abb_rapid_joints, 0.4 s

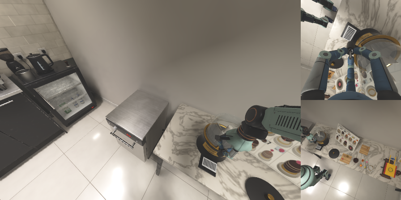R joints -5 10 113 -1 49 6, 404 38 228, -1 0 -100, 100 0 -1, 17, tips 0 -18 146, 15 8 147, -14 8 147. Torso joints 269. Base. Camera 44 253 744, 63 38 -68, 52 -86 0
MoveAbsJ [-5.3,9.7,113.3,-1.0,49.4,5.9], vmax, fine, tool0;
g_MoveTo 17.4;
Set_thumb [0.0,-17.5,146.4];
Set_index [14.8,7.8,146.7];
Set_middle [-13.7,8.0,146.6];
Set_torso [268.9];
Set_base [0.0,0.0,0.0];

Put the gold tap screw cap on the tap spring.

MoveAbsJ [-5.3,9.2,113.1,-1.0,50.1,5.8], vmax, fine, tool0;
g_MoveTo 25.0;
Set_thumb [0.0,-20.5,146.4];
Set_index [17.8,10.8,146.7];
Set_middle [-17.8,9.9,146.1];
Set_base [0.0,0.2,0.0];
